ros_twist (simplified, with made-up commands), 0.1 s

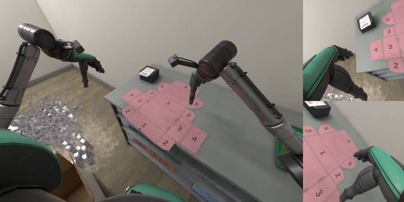R 504 -32 214, 0 0 -100, 100 0 0, 96, tips 15 -12 123, 21 106 124, 4 106 125, -13 107 122, -28 104 102. L 450 405 248, 0 0 -100, -100 0 0, 96, tips 15 12 123, 21 -106 124, 4 -106 125, -13 -107 122, -28 -104 102. Base. Head 17 42. Camera 114 25 531, 66 21 -72, 29 -96 -2

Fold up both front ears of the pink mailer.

right_twist: {linear: {x: 0.000, y: 0.000, z: 0.000}, angular: {x: 0.00, y: 0.00, z: 0.00}}
right_gripper: {position: 0.096}
right_thumb: {thumb_x: 0.000, thumb_y: 0.000, thumb_z: 0.000}
right_index: {index_x: 0.000, index_y: 0.000, index_z: 0.000}
right_middle: {middle_x: 0.000, middle_y: 0.000, middle_z: 0.000}
right_ring: {ring_x: 0.000, ring_y: 0.000, ring_z: 0.000}
right_little: {little_x: 0.000, little_y: 0.000, little_z: 0.000}
left_twist: {linear: {x: 0.003, y: 0.002, z: -0.002}, angular: {x: 0.00, y: 0.00, z: 0.00}}
left_gripper: {position: 0.096}
left_thumb: {thumb_x: 0.000, thumb_y: 0.000, thumb_z: 0.000}
left_index: {index_x: 0.000, index_y: 0.000, index_z: 0.000}
left_middle: {middle_x: 0.000, middle_y: 0.000, middle_z: 0.000}
left_ring: {ring_x: 0.000, ring_y: 0.000, ring_z: 0.000}
left_little: {little_x: 0.000, little_y: 0.000, little_z: 0.000}
cmd_vel: {linear: {x: 0.128, y: 0.092}, angular: {z: -0.09}}
head: {pan: 0.00, tilt: 0.00}
